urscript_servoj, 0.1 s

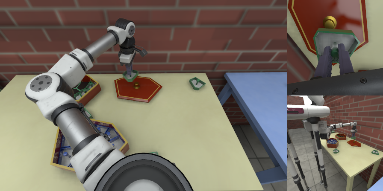R joints -52 95 83 88 85 97 66, 797 74 134, 0 -1 -100, -98 21 0, 14. Torso joints 616. Base. Head 0 50. Camera 247 0 583, 65 0 -76, 0 -100 0
servoj([-0.9024, 1.6508, 1.4473, 1.5296, 1.4892, 1.6952, 1.1464])
rq_move(223)
set_torso([0.616])
set_base([0.000, 0.000, 0.0000])
set_head([0.0008, 0.8694])

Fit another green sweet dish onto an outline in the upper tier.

servoj([-0.9747, 1.6512, 1.4513, 1.4725, 1.4954, 1.6977, 1.2147])
rq_move(255)
